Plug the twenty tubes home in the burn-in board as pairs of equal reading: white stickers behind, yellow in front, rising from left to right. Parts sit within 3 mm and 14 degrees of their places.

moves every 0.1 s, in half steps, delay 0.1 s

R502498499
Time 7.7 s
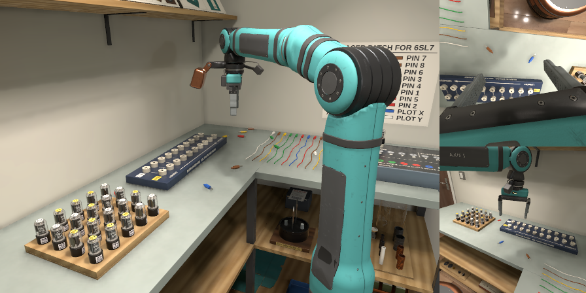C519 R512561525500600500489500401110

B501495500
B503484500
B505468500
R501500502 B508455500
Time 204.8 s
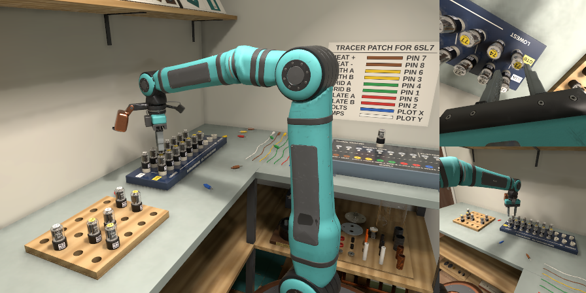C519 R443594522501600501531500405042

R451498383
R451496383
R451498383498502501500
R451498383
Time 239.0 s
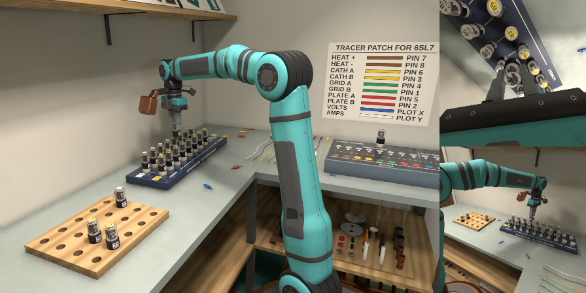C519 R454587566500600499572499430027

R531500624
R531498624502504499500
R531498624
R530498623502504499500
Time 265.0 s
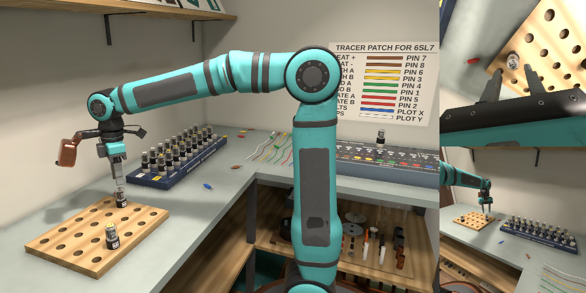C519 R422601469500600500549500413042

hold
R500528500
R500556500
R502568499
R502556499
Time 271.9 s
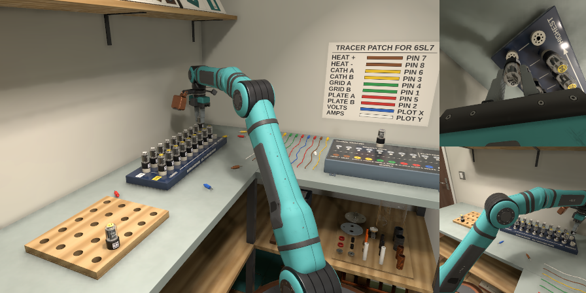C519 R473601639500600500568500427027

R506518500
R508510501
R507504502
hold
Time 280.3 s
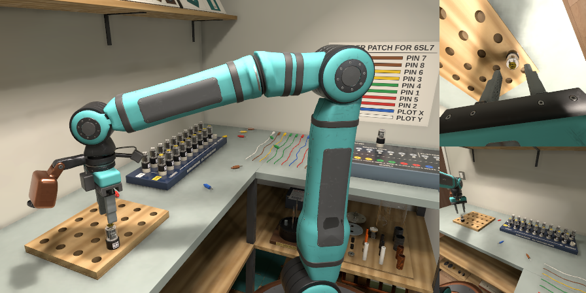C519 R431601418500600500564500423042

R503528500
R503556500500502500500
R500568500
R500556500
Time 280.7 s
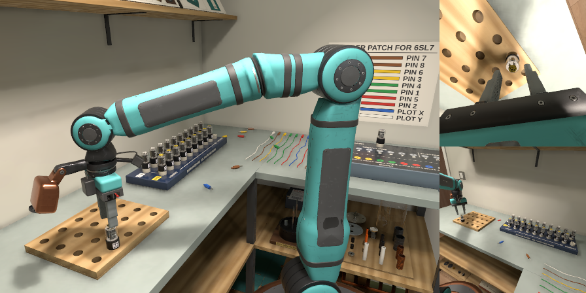C519 R431606418500600500563500423042

R503536500
R503518500
R503506500
hold
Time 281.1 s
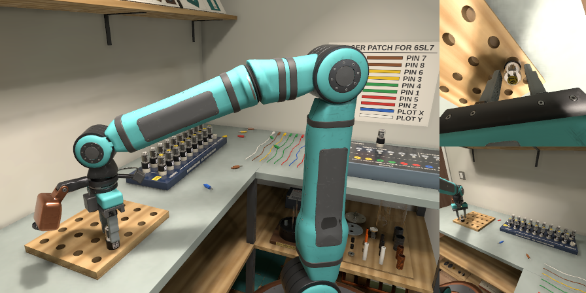C519 R431614418500600500563500422042

hold
R501498502500500500460
R501498502500500500460
R501498502500500500468
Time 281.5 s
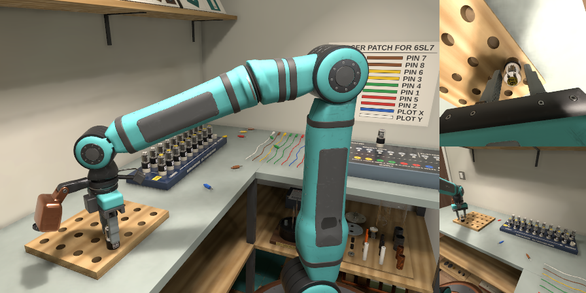C519 R431614418500600500563500422032

hold
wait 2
R503470500
R503440500
R503408500
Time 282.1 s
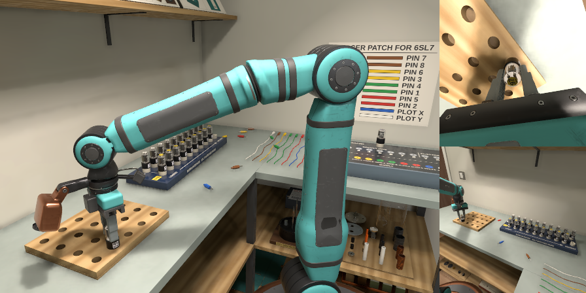C519 R431613418500600500563500422028

R503394503
R508394527500498500500
R516408555500496500500
R525440587500494500500
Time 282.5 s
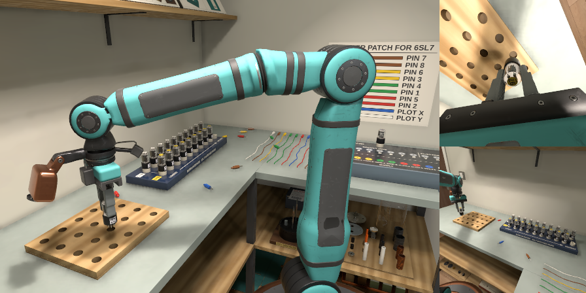C519 R432595420500600500563500423028

R531468606500494500500
R533490617502494499500
R534496619503494500500
R534498619503492500500
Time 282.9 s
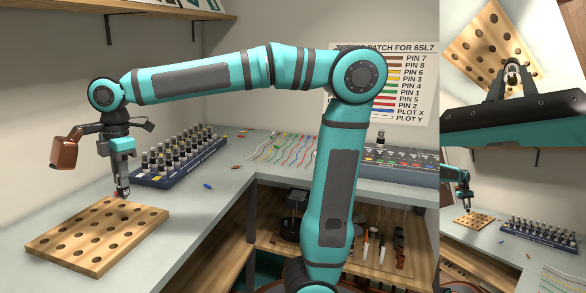C519 R437587438500600499566499425028

R536500620
R536500620502494499500
R536500620502494499500
R534500619503492500500
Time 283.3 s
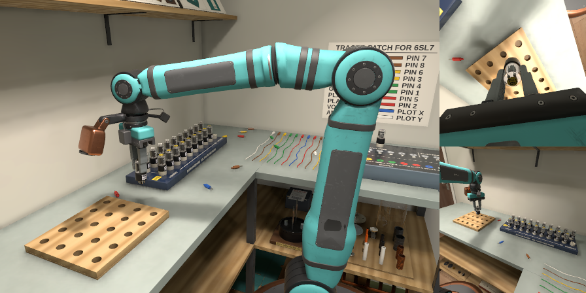C519 R443587461500600499570500428028

R533500620503494500500
R534500619503494500500
R534500619502494499500
R534500619502494499500
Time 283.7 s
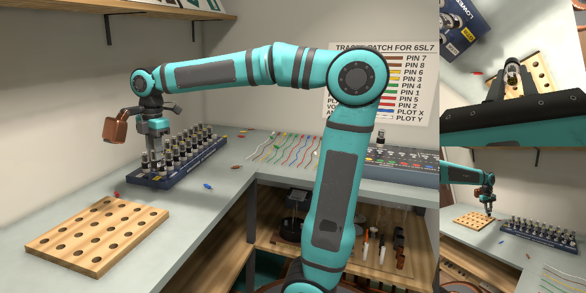C519 R449587483499600499573500431028

R533500620503494497500
R536498620504494499500
R536500620503494500500
R534500619502494499500
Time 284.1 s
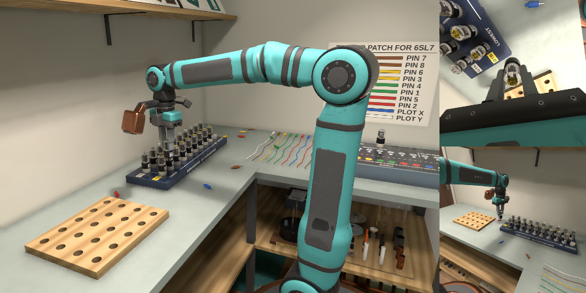C519 R455587506500600499575500434028

R533500620502494499500
R534500619502492499500
R534498619
R534500619502494499500
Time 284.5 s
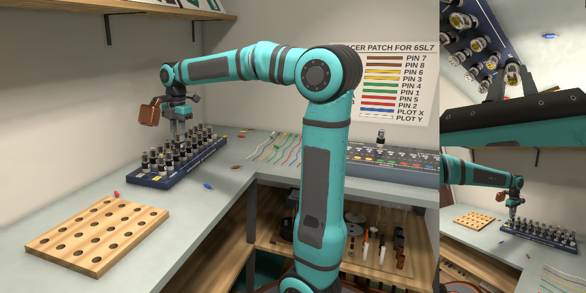C519 R462587529499600499578500438028

R534500619503494497500
R534500619502492499500
R533498617503494500500
R534500619503494500500
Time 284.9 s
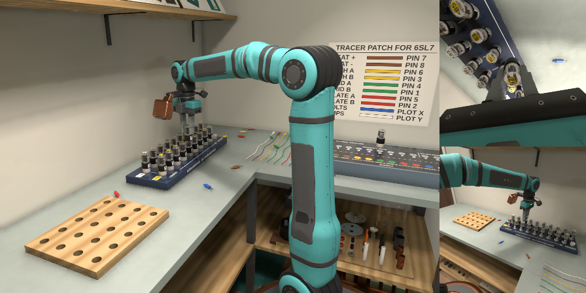C519 R468587552500600499581500441028

R534500619502494499500
R534500619502494499500
R533500617502494499500
R533498617502494499500
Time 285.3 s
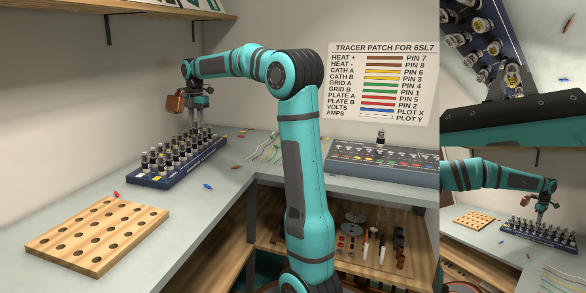C519 R474587574499600499583500445028

R533498617502494499500
R533498617503494500500
R535498616503494500500
R535498616502494499500
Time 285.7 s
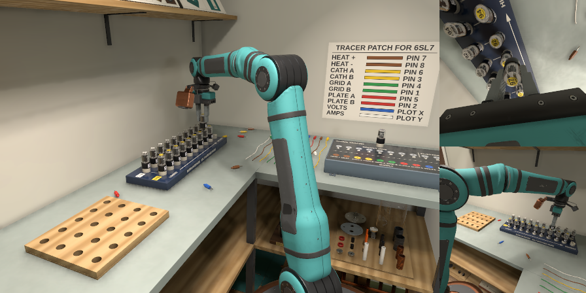C519 R480587597500600499585500448028

R535498616502494499500
R533500617502494499500
R532498610503494500500
R525498577
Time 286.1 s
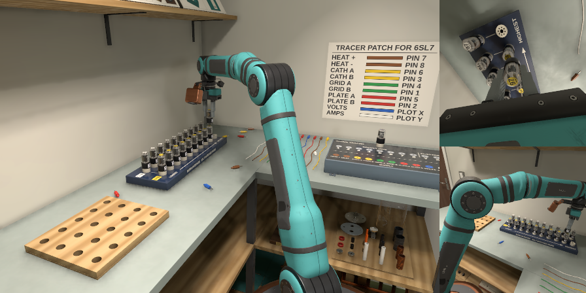C519 R486587620500600500588500452028

R513496539
R505494509502498499500
hold
R502498499
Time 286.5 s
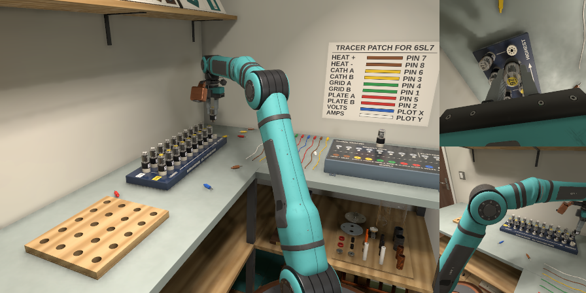C519 R489587630500600500589500453028

hold
hold
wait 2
R503496495
hold
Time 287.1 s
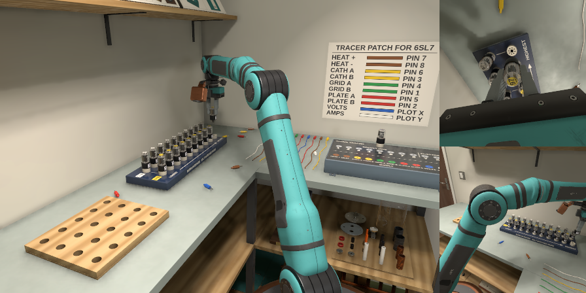C519 R489587631500600500589500454028

hold
hold
R501526502
R502556506
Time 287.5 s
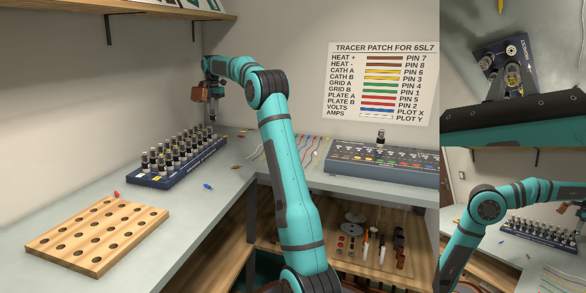C519 R490587630500600500589500454028

R502574509
R502568506
R501550502
R503532500
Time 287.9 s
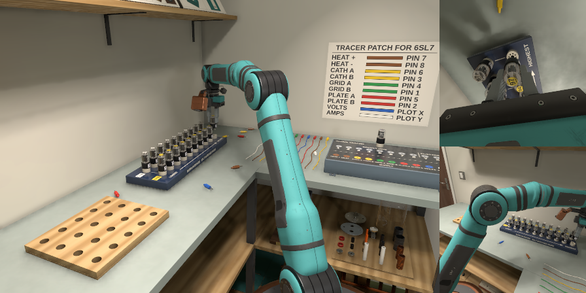C519 R490600632501600500589500454028

R506518500
R508508501
R508504501
hold
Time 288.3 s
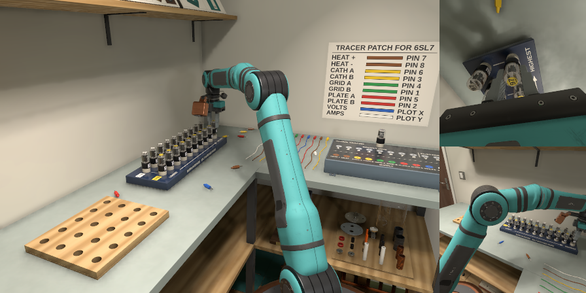C519 R490605632500600500589500454028

hold
hold
R500508497
R499520496
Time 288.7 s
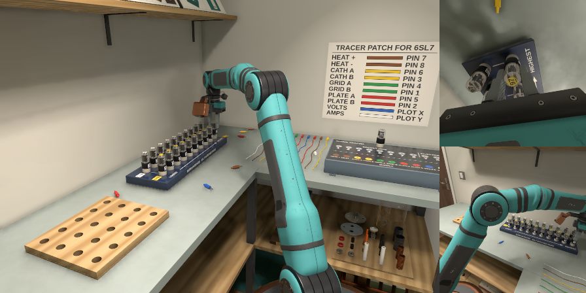C519 R490605632500600500589500454028

R499526496
R500522497
R502520496
R503518497
R503506497
R503494497
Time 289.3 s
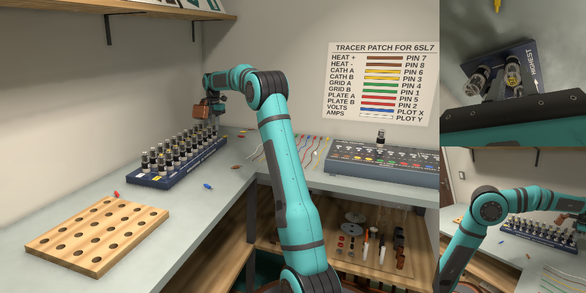C519 R490608632500600500589500454028

R502492496
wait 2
R502494496500500500510
R502496496500500500514
hold
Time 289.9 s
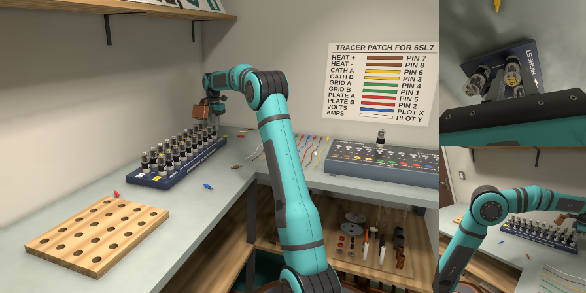C519 R490607632500600500589500454040

R502494499
R502476499
R502454499
R502430499
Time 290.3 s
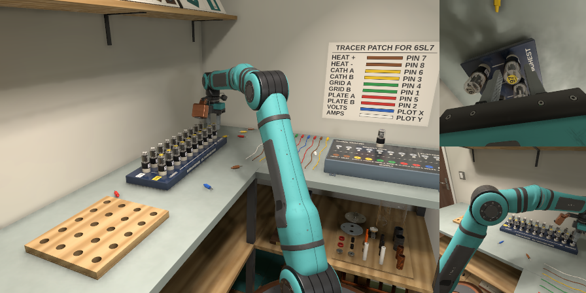C519 R490605632500600500589500454042

R503418495500500500540
R507410481500500500540
R514410461500500500540
R523420438500500500540
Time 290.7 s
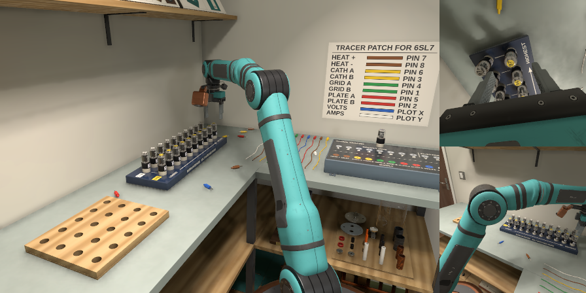C519 R491590630500600500589500454080

R530436418500502500522
R533450407
R533462407
R526476432
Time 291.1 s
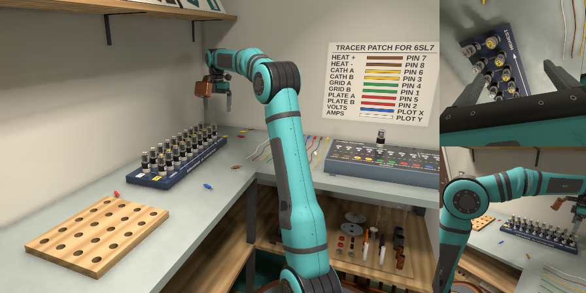C519 R496579615500600501588500453110

R514488464
R506494489
hold
R503496497
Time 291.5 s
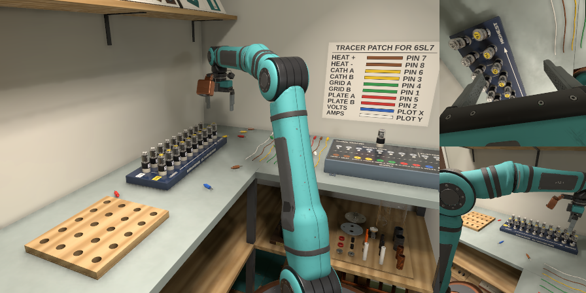C519 R498577609500600500588500453110

hold
hold
hold
hold
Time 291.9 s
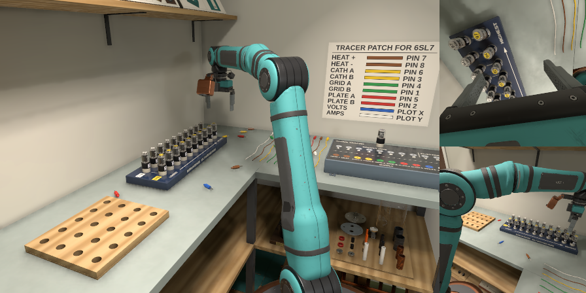C519 R499577608500600500588500453110

hold
hold
hold
hold
